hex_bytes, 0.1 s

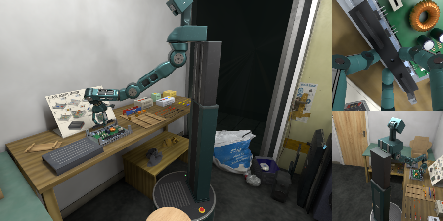R -452 516 1111, 4 100 -1, -18 -1 -98, 29, tips 0 -20 152, 23 13 153, -18 10 152. Base. Camera 1422, 0 35 94, 100 0 0

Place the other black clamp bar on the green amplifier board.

7FE80181D800800800E8A800800800800800800800800800800800800
